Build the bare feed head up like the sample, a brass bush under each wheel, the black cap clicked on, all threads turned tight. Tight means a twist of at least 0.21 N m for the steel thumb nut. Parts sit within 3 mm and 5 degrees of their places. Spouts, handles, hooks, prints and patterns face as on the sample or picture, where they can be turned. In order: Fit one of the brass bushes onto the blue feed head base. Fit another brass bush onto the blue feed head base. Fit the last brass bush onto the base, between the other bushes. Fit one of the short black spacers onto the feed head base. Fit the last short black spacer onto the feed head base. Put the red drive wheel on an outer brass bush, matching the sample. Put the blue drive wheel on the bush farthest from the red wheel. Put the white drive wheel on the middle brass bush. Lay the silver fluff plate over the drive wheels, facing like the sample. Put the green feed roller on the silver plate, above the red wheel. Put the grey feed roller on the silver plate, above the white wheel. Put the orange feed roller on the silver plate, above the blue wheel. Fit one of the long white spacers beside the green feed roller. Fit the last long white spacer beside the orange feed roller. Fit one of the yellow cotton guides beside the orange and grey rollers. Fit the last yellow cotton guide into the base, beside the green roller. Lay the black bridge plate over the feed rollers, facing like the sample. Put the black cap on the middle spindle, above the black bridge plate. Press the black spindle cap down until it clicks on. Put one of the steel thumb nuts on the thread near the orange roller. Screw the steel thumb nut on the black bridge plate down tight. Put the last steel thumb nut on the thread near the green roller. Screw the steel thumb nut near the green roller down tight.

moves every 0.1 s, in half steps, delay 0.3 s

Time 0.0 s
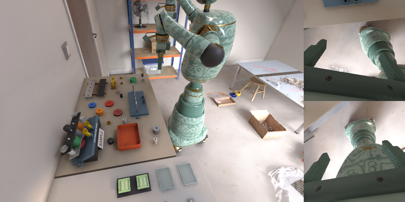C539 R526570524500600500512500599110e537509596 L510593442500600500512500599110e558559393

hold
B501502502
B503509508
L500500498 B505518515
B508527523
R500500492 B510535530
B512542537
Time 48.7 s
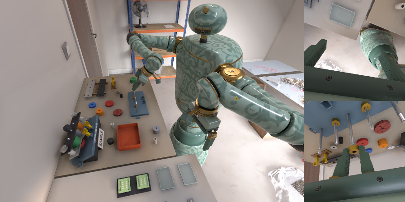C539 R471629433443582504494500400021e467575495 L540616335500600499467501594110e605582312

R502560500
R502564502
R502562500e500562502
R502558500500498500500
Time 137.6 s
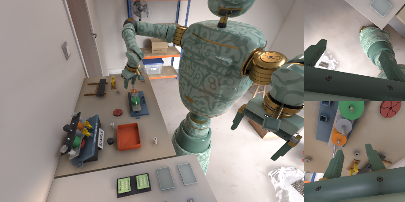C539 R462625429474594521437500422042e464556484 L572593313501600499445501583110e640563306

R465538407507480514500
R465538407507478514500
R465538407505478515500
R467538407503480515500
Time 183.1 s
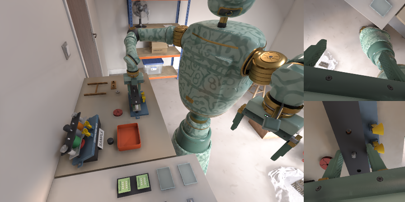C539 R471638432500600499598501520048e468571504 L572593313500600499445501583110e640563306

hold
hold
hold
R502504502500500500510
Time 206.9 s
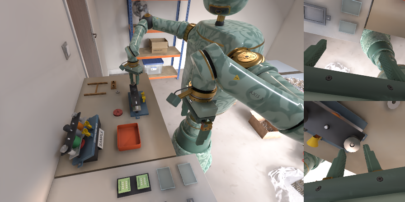C539 R469635461500600500417500555037e491554525 L529593326500600499479501598110e590562295

R500498500500500500463
hold
hold
R502500500
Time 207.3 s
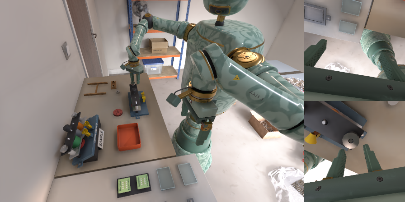C539 R470635462500600500417500555019e491554526 L529593325500600499479501598110e590562295

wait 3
R506500491
R510500482
R512498480
R512498480
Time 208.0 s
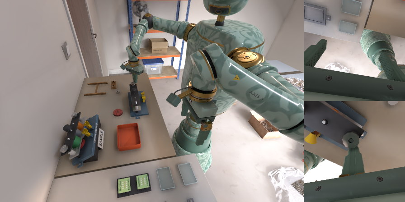C539 R470635462500600500417500555000e491554526 L529593326500600499479501598110e590562295

R505498477
R497498475
R489498475
R484498478
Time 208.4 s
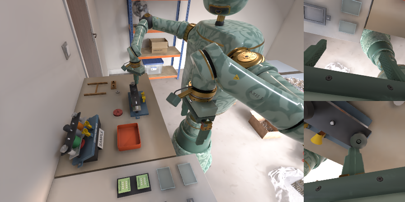C539 R473635458500600500417500555000e489554522 L529593326500600499479501598110e590562295

R484498480
R483498482
R481498484
R478498489
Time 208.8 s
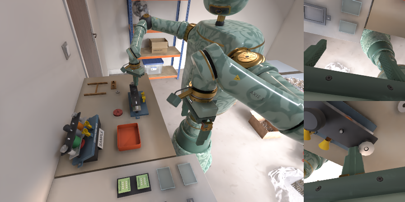C539 R471635453501600500417501555000e487554518 L529593325500600499479501598110e590562295

R474498497
R474498505
R475498511
R478498516
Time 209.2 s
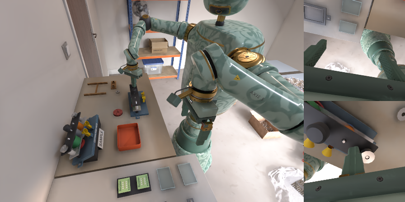C539 R468635449501600500417501555000e486555515 L529593325500600499479501598110e590562295

R480498518
R481498521
R485498521
R489500524
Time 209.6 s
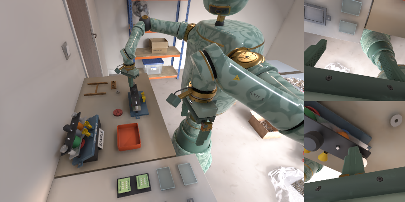C539 R463635451500600499417501555000e486555515 L529593325500600499479501598110e590562295

R497500526
R504500528
R511498525
R516498522
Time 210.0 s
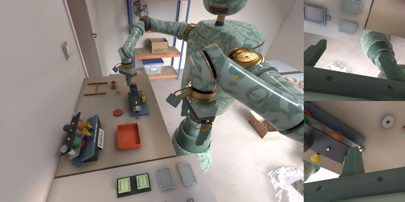C539 R459635454500600499417500555000e487556518 L529593325500600499479501598110e590562295

R516498520
R519498518
R519498516
R524498513
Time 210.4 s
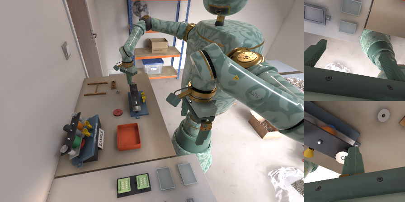C539 R461635459500600500417500555000e489556523 L529593326500600499479501598110e590562295

R525498505
R525498497
R524498491
R523498487
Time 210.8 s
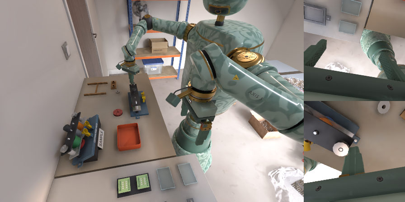C539 R464635463499600500417500555000e491555526 L529593326500600499479501598110e590562295

R519498486
R518498483
R516498481
R515498479
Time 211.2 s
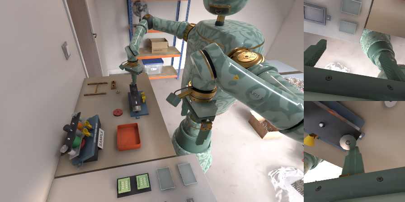C539 R469635461500600500417500555000e490555525 L529593326500600499479501598110e590562295

R507498477e492492480
R497498475
R489498475
R484498478
